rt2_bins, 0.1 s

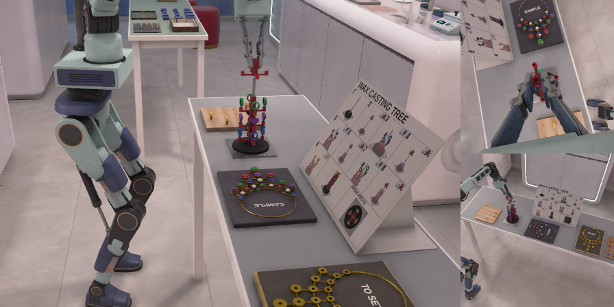R 557 -345 274, 9 -46 -88, -98 -20 0, 15. Base. Camera 516 -1766 658, -1 90 -43, 100 3 3

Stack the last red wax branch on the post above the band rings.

0 128 128 122 129 128 128 236 128 128 128
